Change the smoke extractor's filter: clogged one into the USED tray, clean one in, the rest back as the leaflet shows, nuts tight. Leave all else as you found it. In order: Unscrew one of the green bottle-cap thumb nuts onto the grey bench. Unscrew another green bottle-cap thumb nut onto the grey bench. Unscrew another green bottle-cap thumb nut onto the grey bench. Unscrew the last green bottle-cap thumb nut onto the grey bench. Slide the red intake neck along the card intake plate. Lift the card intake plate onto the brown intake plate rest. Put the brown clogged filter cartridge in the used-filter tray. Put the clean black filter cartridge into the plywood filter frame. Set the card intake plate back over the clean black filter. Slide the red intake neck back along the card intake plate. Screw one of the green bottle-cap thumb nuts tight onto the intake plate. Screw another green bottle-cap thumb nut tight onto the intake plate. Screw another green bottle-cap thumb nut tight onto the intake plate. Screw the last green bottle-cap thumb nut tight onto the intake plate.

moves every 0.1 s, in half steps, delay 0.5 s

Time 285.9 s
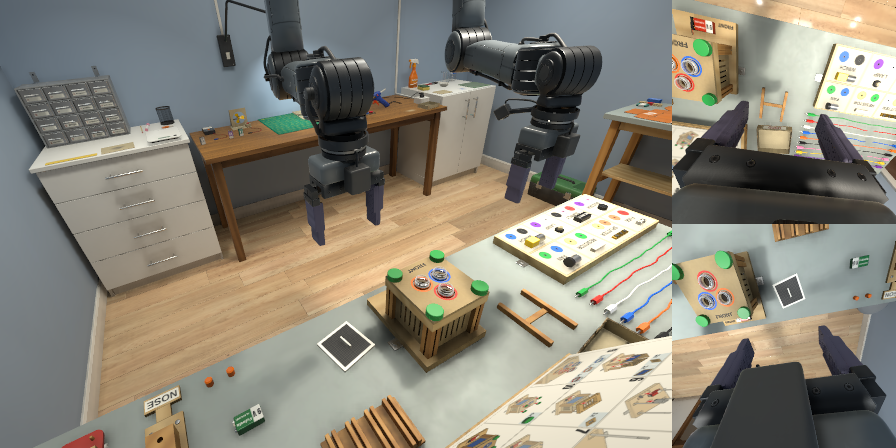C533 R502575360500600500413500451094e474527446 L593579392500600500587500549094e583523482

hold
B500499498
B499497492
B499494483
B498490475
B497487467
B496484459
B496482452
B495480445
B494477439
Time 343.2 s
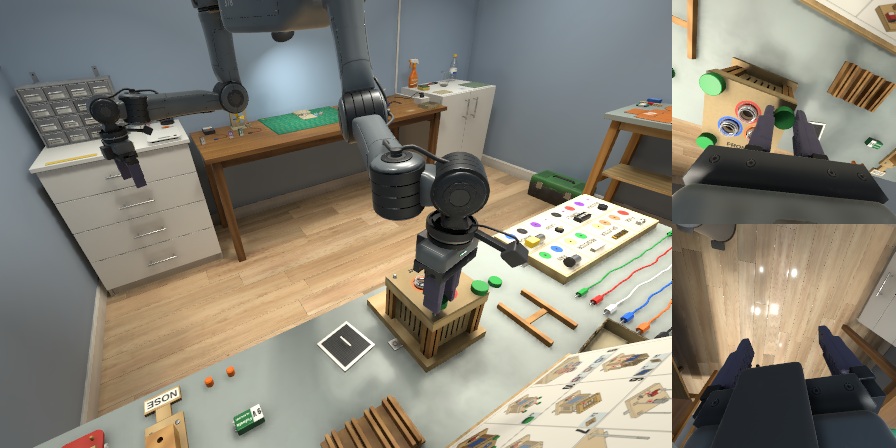C533 R338601478500600500424500565094e409553534 L541604349500600500414500450029e514547428

L573506580500610500500
L565532572500612500500
L553560557500612500500
L536586540501612498500
L522598524501612498500
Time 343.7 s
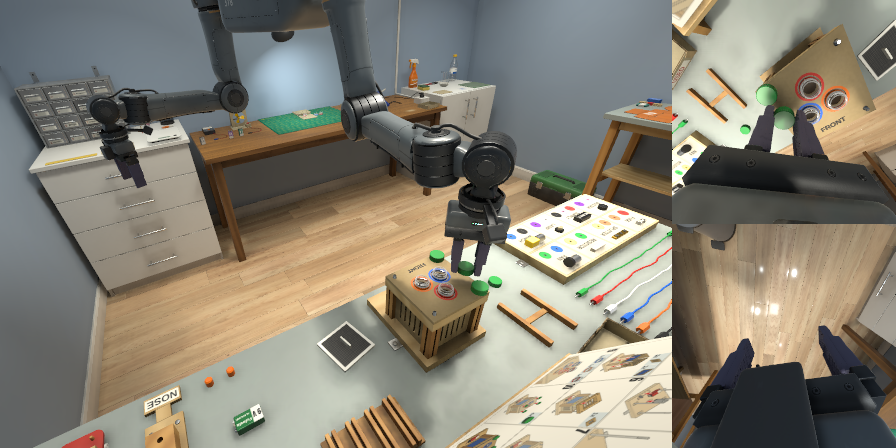C533 R338601478500600500424500565094e410552534 L561604370500600500413500550029e513551445

L512598512500612500500
L506588505498610499500
L504570502498610499500e548494515
L499552502500604500500
L500532500499564502500
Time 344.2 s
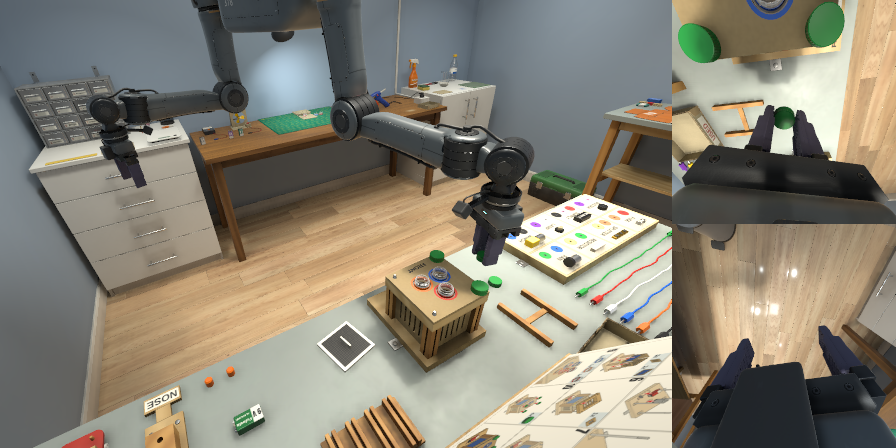C533 R338601478500600500424500565094e410553534 L575619386500600501501499600029e510552447

L499520497499522502500
L498512499
L499506502500498500510
hold
hold
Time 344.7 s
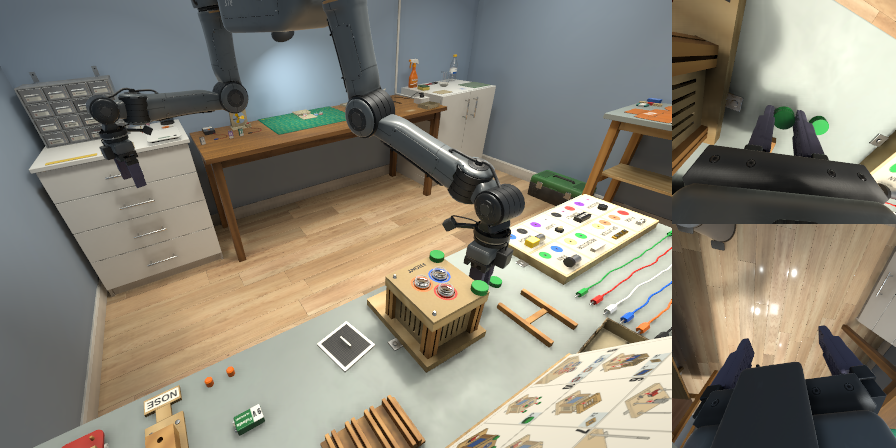C533 R338601478500600500424500565094e409553534 L576639387500600501584499554029e521550449

hold
hold
hold
hold
hold
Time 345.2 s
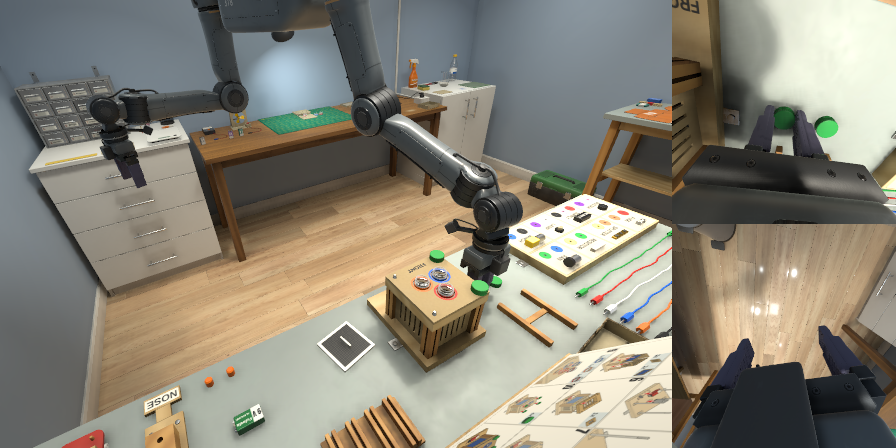C533 R338601478500600500424500565094e409553534 L576641387500600500586500551029e522550449

L501474498500544500500
L501444498500586500500
L503428499500600500500
L497426496500602500500
L495424493500602500500
L494424488500602500500
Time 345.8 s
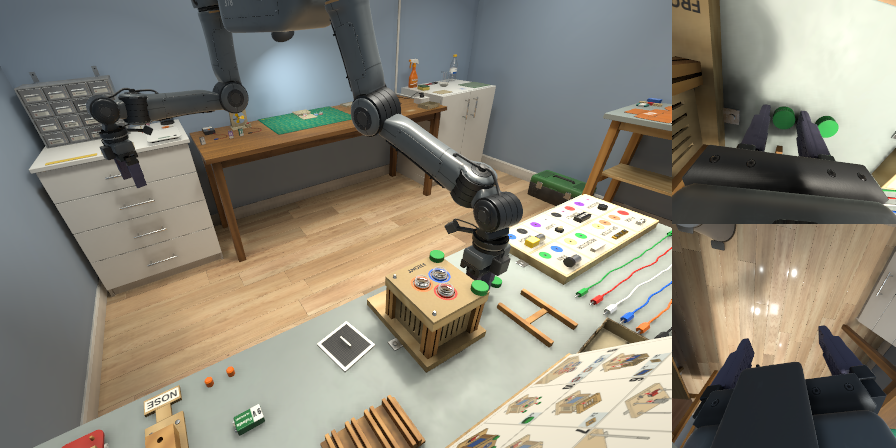C533 R338601478500600500424500565094e409553534 L576640387499600500588500548039e523550449

L493424479500602500500e480500439
L489428472500602500500e454500420
L479440461502602501500e447496421
L473452449502602501500e459492438
L470470439502602501500e483494463
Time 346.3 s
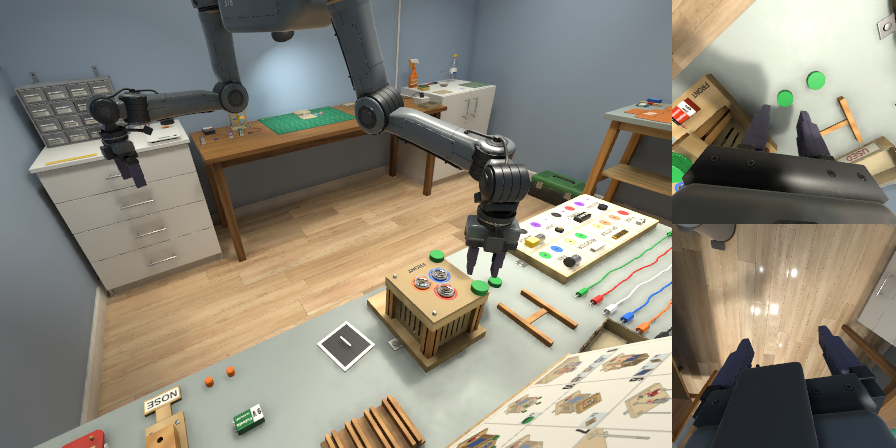C533 R338601478500600500424500565094e409553534 L575621386500600500590500457039e524549448

L468488433500602500500e504494478
L467502435500602500500e519492483
L470506439500600500500e528490484
L476516453500600500500e535490492
L484524470498594499500e539492501
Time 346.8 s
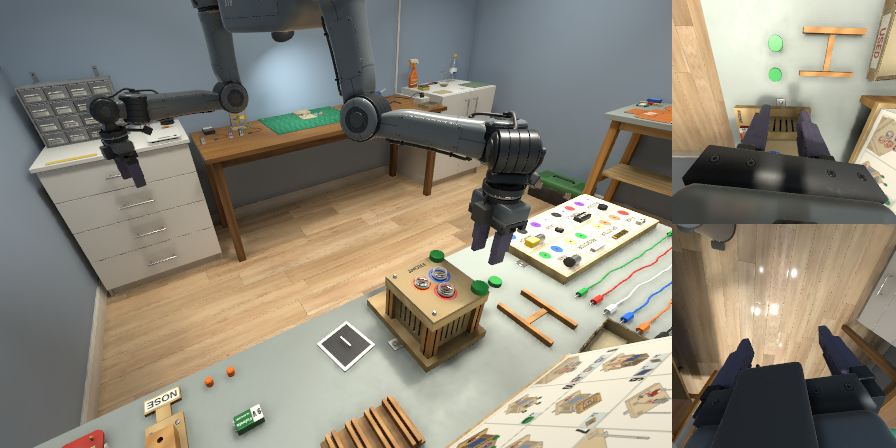C533 R338601478500600500424500565094e409552534 L570604375500600500516500401039e514548432

L493524488498558499500e531496509
L499518497499520502500
L500512500
L500508500500500500480
hold
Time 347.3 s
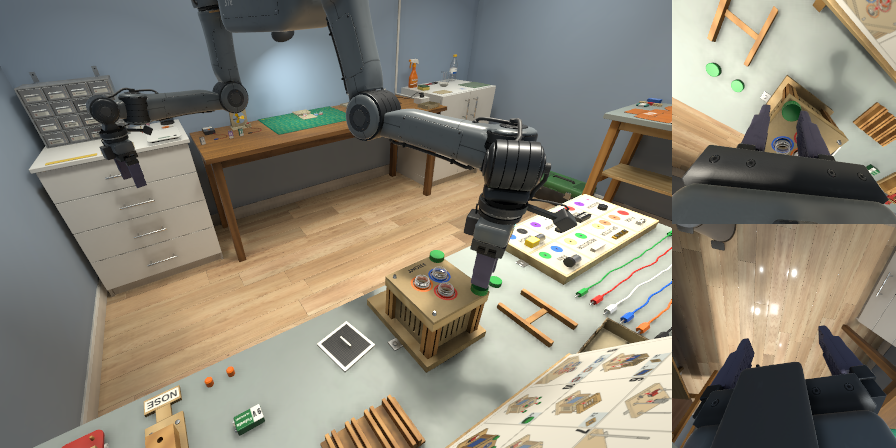C533 R338601478500600500424500565094e409553534 L562606360500600501428501430039e522546429

hold
hold
hold
hold
hold
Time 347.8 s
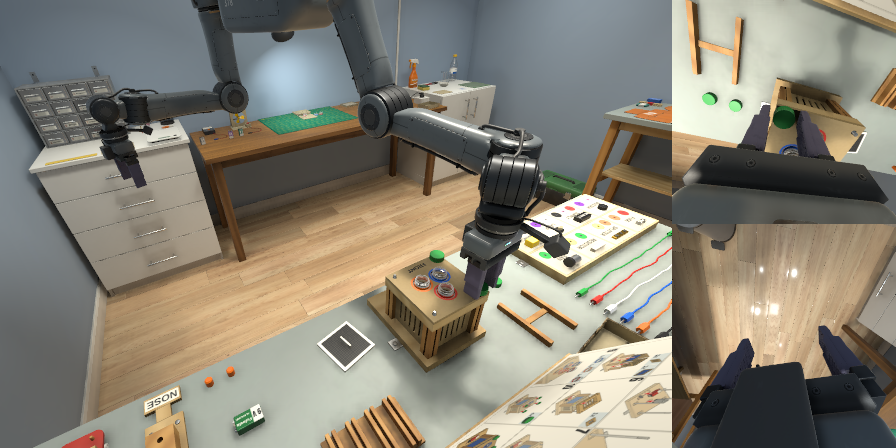C533 R338601478500600500424500565094e409553534 L562610359500600501417500444039e526546430

hold
L500500500500450500500
L500500500500400500500
L500500500500380500500
L500500500500380500500
L500500500500380500500
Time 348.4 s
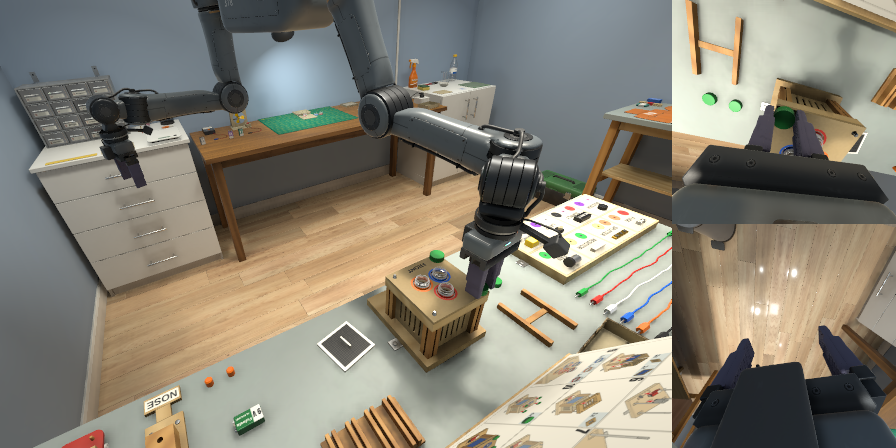C533 R338601478500600500424500565094e410553534 L562610359500600500417500444029e526546430

L500500500500380500500
L498500499500382500500
L498500499500382500500
L498500499500382500500
L501500498500382500500
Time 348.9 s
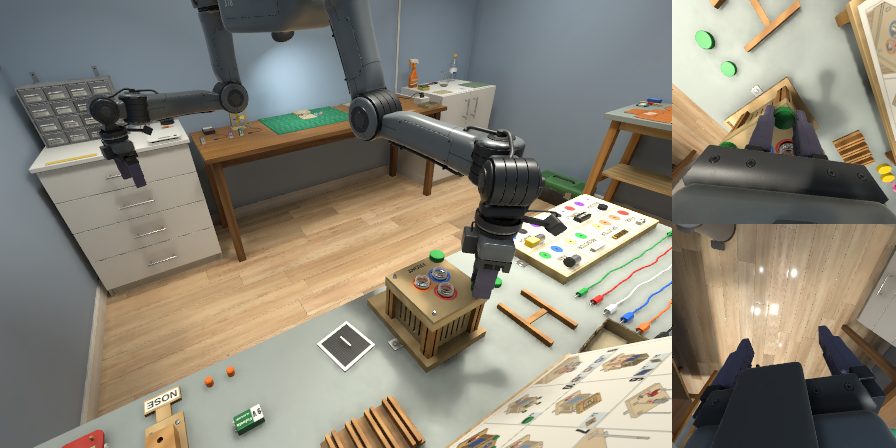C533 R338601478500600500424500565094e409553534 L562610359500600500495500400028e518548433

L501500498500382500500
L501500498500382500500
L501500498500382500500
L501500498500382500500
L501500498500382500500
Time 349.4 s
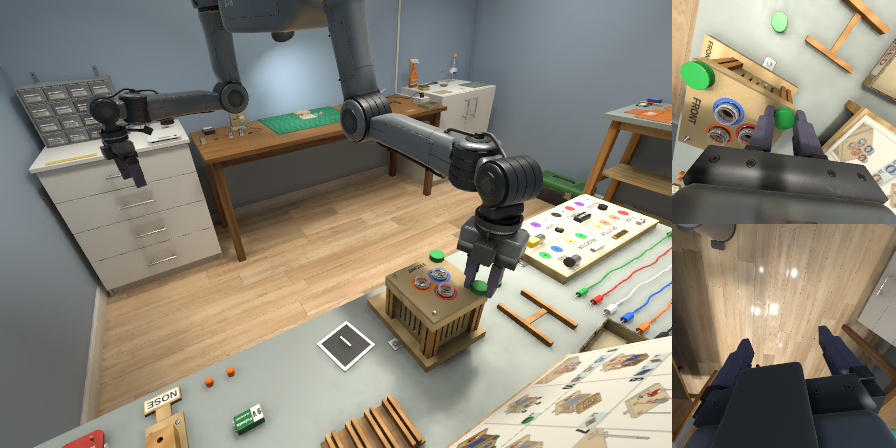C533 R338601478500600500424500565094e409553534 L562610359500600500588500452028e514550436

L501500498498382499500
L501500498498382499500
L503500499500382500500
L503500499500382500500
L503500499500382500500
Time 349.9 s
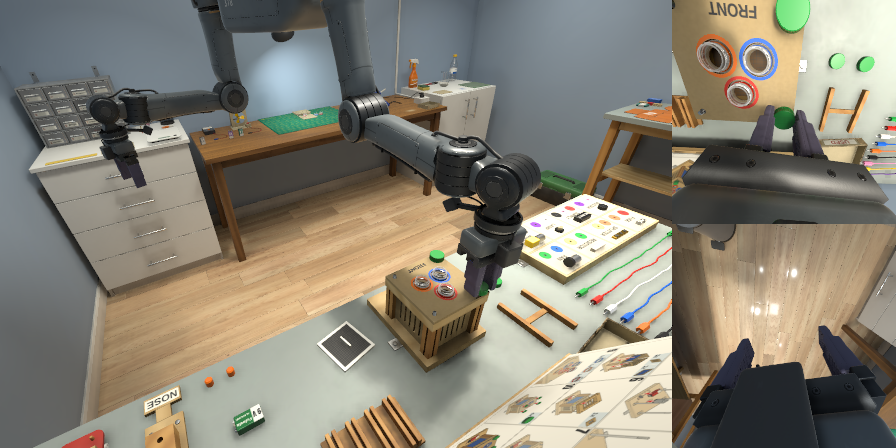C533 R338601478500600500424500565094e410553534 L562610359500600501582500558028e514549435

L503500499500382500500e499486462
L503500499500382500500
L502500501500382500500
L502500501500384500500e497494479
L502500501500382500500e500500500
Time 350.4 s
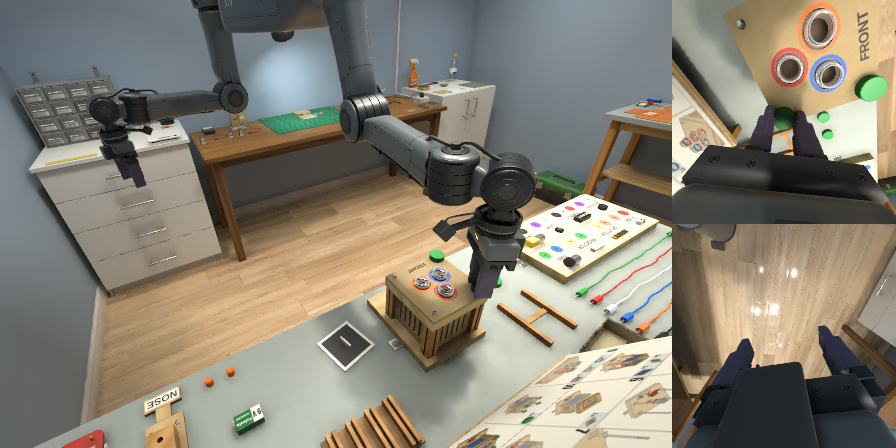C533 R338601478500600500424500565094e410553534 L562610359500600500483500599028e514548429

L502500501500382500500e500502504
L502500501500382500500e500500500
L502500501501382498500e502502501
L500500500501384498500e502500501
L500500500500392500511e500498496
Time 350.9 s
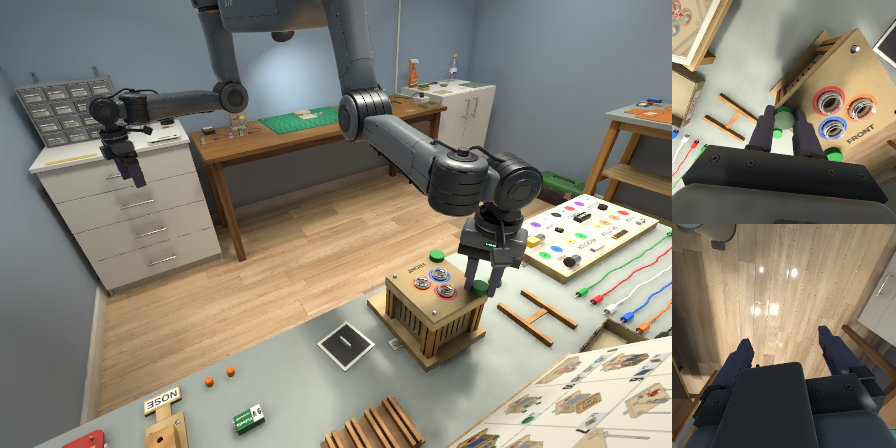C533 R338601478500600500424500565094e409553534 L562610359500600500404500528028e514545422

L499500502500432500500
hold
hold
L500500500
L501500498500500500500
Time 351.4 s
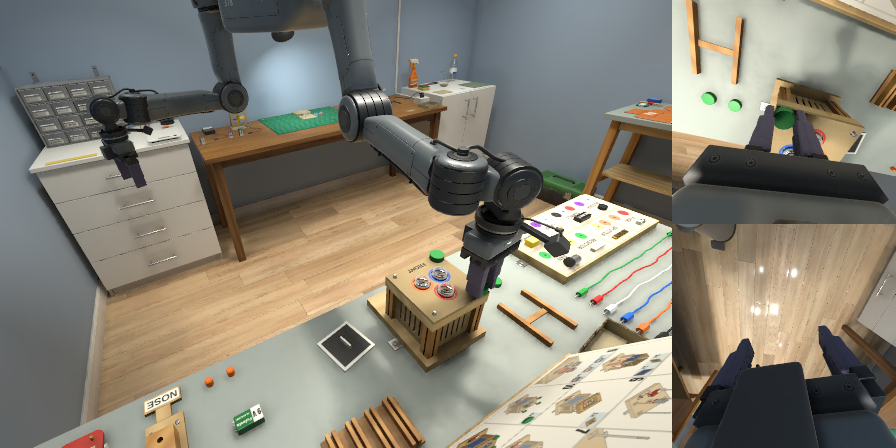C533 R338601478500600500424500565094e409553534 L562610359500600500432500427028e513545422

L500500500500508500500
L500500500500550500500
L500500500500594500500
L502500501500614500500
L500500500500616500500
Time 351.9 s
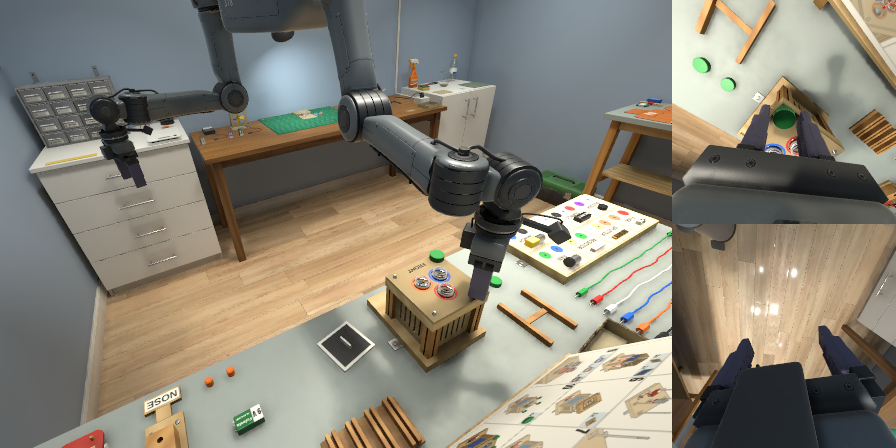C533 R338601478500600500424500565094e409553534 L562610359500600500447500415039e513545421

L500500500498616499500
L500500500498618499500
L499500502500618500500
L500500500500616500500
L500500500500616500500
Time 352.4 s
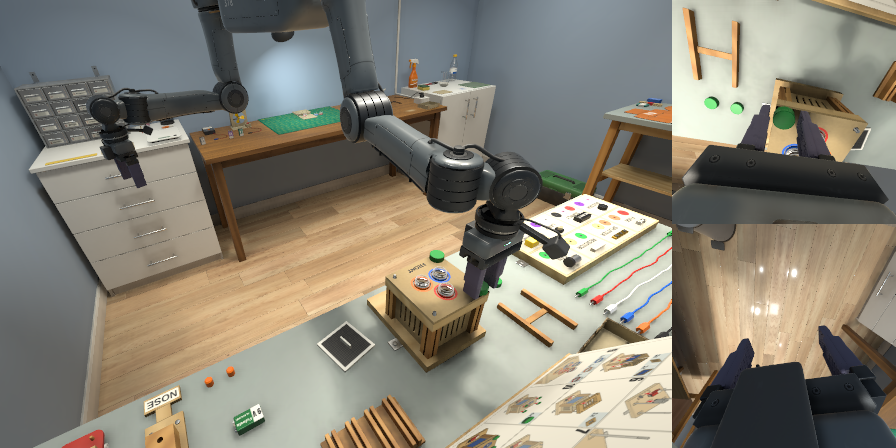C533 R338601478500600500424500565094e409553534 L562610359500600500405500469039e515547428

L500500500499616502500
L500500500499616502500
L501498498500616500500
L500500500500616500500
L500500500500618500500
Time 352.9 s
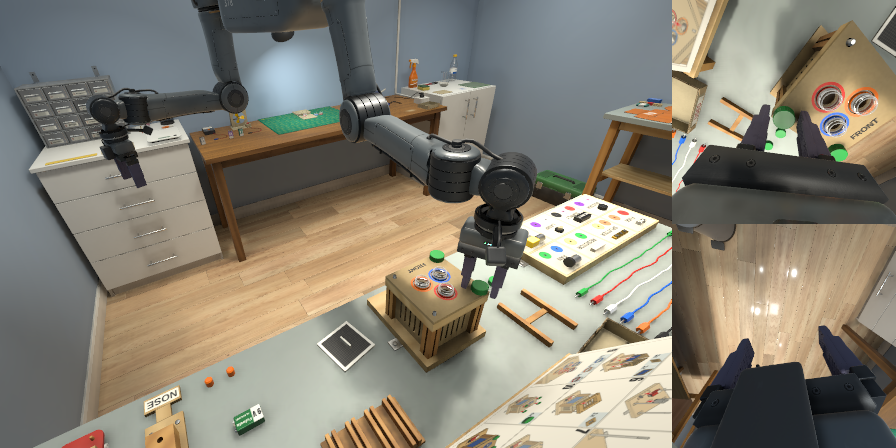C533 R338601478500600500424500565094e409553534 L562610359500600500431500572039e514549434

L500500500500618500500
L501500498499618502500
L501500498499616502500e514494489
L498500499500616500500
L499500502500616500500
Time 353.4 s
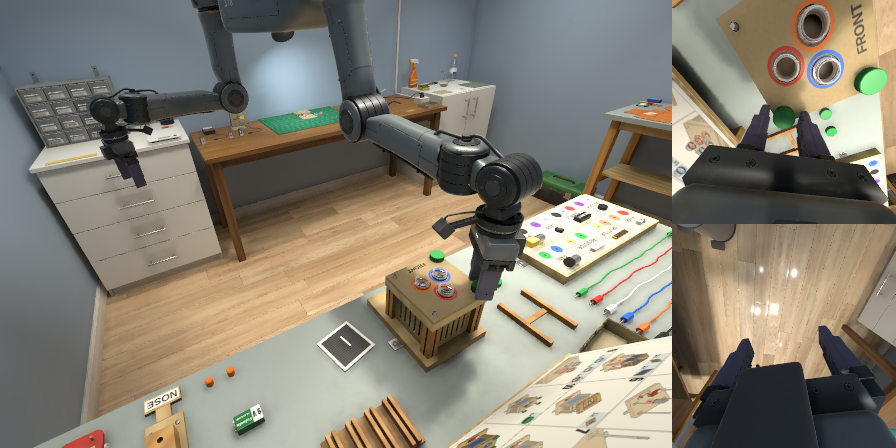C533 R338601478500600500424500565094e409553534 L562610359500600500534500594039e514550436

L500500500500618500500
L501500498500618500500
L500500500500616500500
L500500500500616500500
L499500502502616501500e531488486
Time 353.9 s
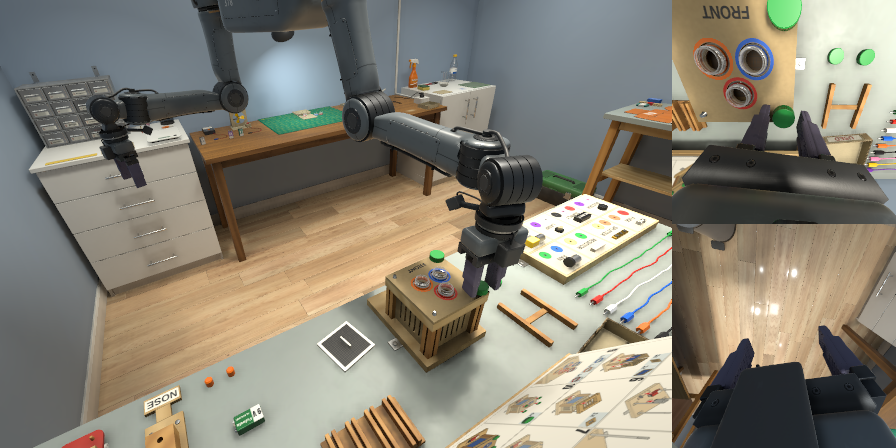C533 R338601478500600500424500565094e410553534 L562610359500600500599500510039e518548434

L500500500502616501500e518492491
L498500499500618500500e504498497
L499500502500618500500e498500499
L500500500500616500500e501500498
L501500498500616500500e498500499
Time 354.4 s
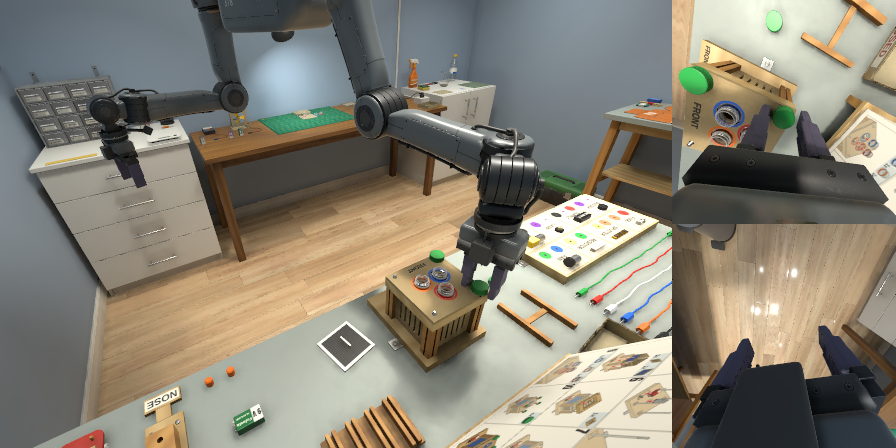C533 R338601478500600500424500565094e410553534 L562610359501600500553500415039e526546430

L500500500500610500480e500500500
L499500502500568500500
hold
hold
L500500500500500500500
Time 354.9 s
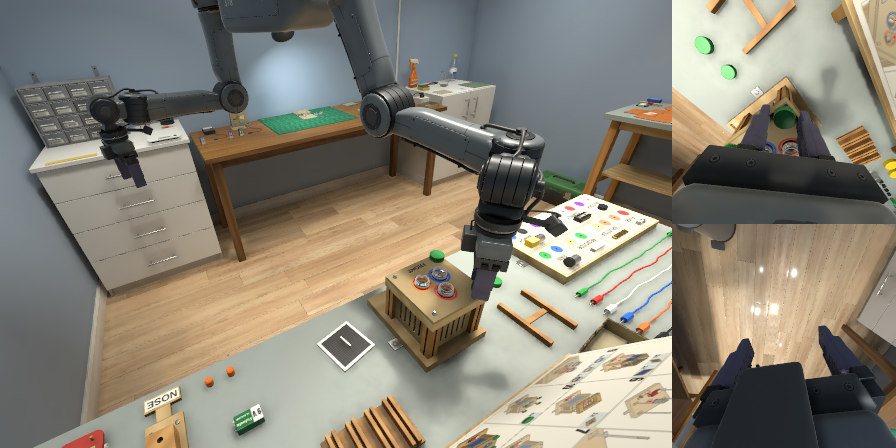C533 R338601478500600500424500565094e410553534 L562610359500600500447500415039e526545430

L500500500
hold
hold
L500500500500450500500
L500500500500400500500
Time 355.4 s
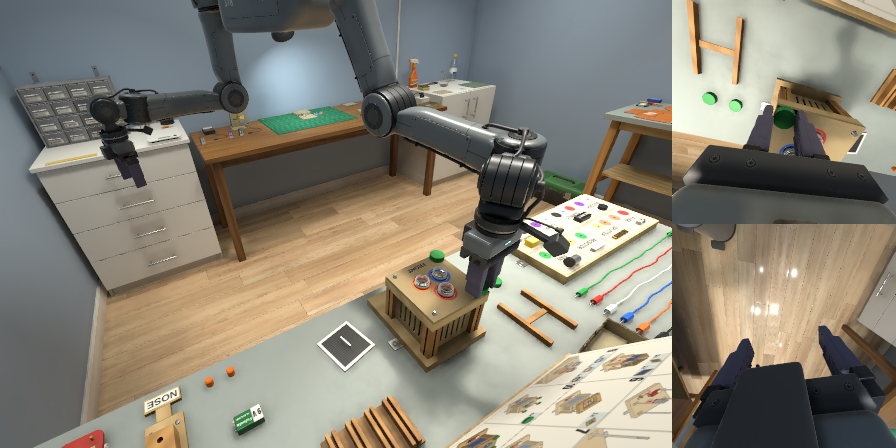C533 R338601478500600500424500565094e409553534 L562610359500600500418500443029e527545430

L500500500500384500500
L500500500500382500500
L500500500500380500500
L500500500499380502500
L500500500499382502500
L500500500500382500500
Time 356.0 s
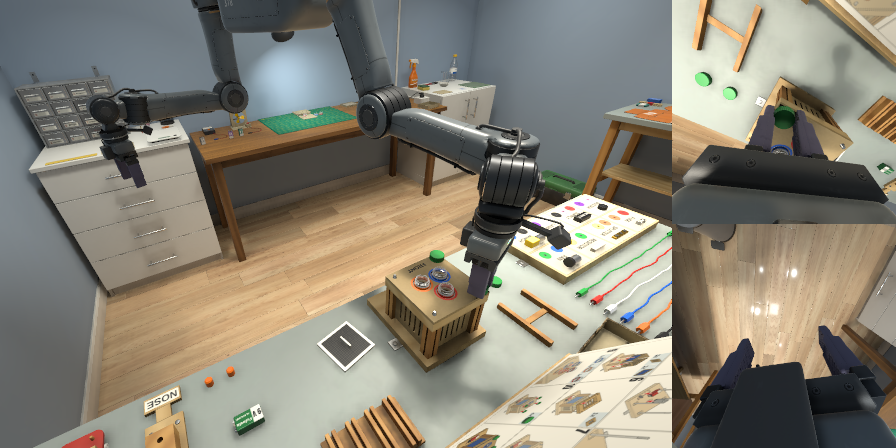C533 R338601478500600500424500565094e409553534 L562610359500600500452500412028e522547432

L501500498500382500500
L501500498500384500500
L501500498500384500500
L501500498500382500500
L501500498500382500500
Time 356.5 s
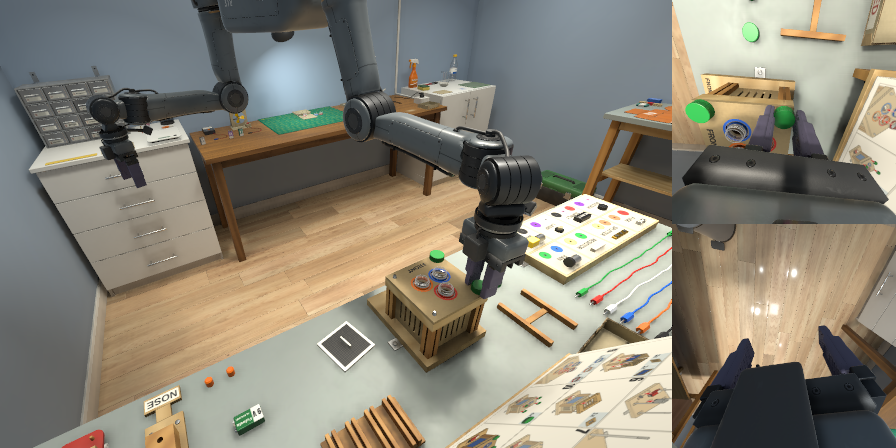C533 R338601478500600500424500565094e409553534 L562610359500600500559500419028e516549435

L501500498500384500500
L501500498500384500500
L501500498500382500500
L501500498500382500500
L501500498501384498500
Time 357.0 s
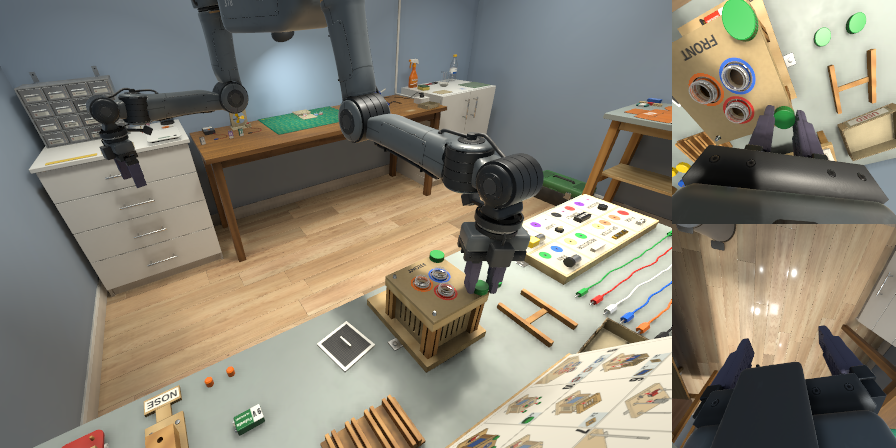C533 R338601478500600500424500565094e409553534 L562610359500600500598500518028e514550435

L501500498501384498500
L501500498500382500500
L501500498500382500500e501488465
L501500498500384500500
L501500498500384500500
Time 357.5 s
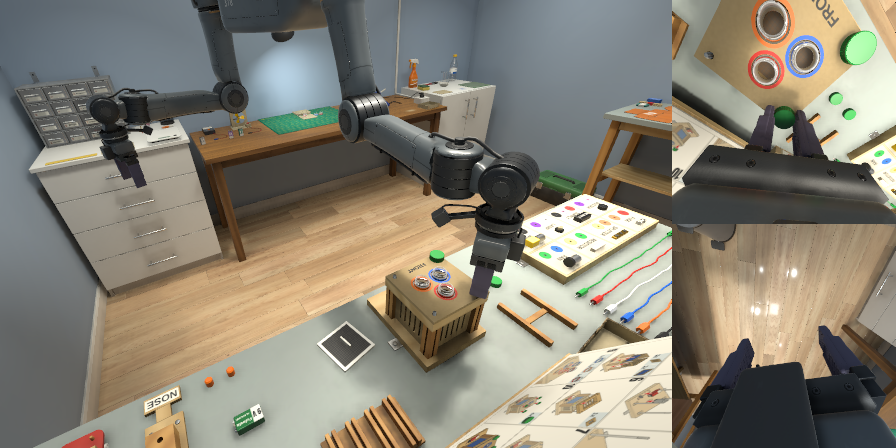C533 R338601478500600500424500565094e410553534 L562610359500600500527500596028e514549433

L500500500500384500500e495488469
L500500500500382500500e496494485
L500500500500382500500e499500497
L500500500500384500500e500502500
L500500500500384500500e499502502
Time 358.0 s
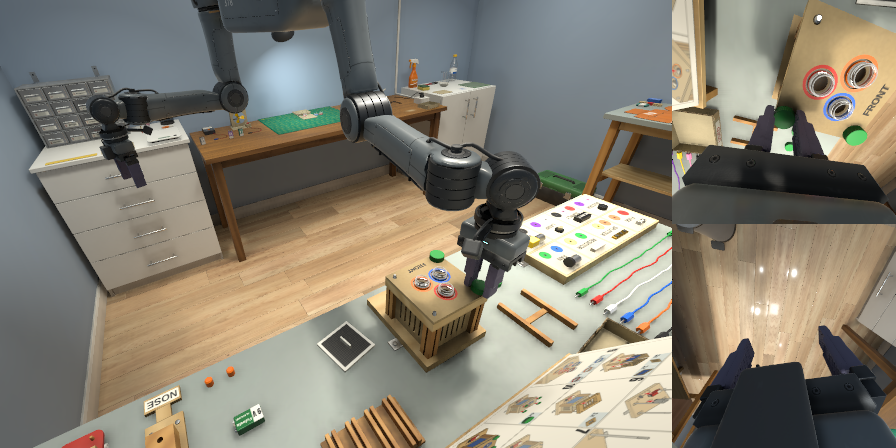C533 R338601478500600500424500565094e410553534 L562610359500600500426500567028e514546424

R500500500 L500500500499382502500e498500499
L500500500498390499511e496498494
L500500500498432499500
L500500500499476502500
hold
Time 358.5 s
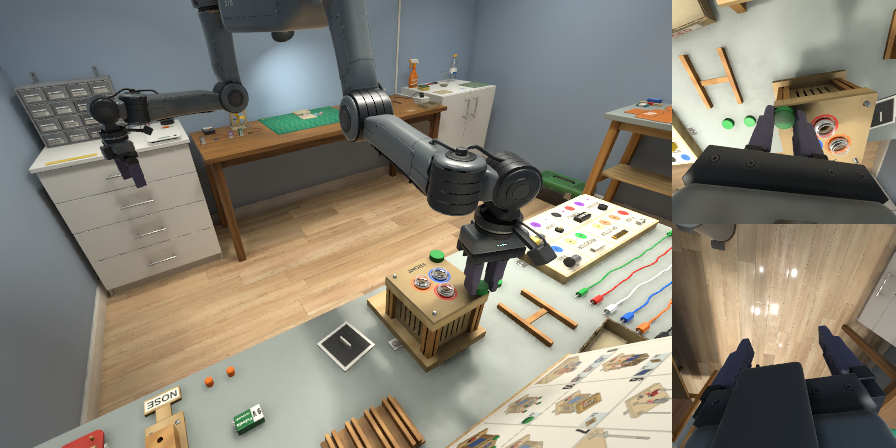C533 R338601478500600500424500565094e409552534 L562610359500600501407500463028e514545422

hold
hold
hold
hold
L500500500500508500500
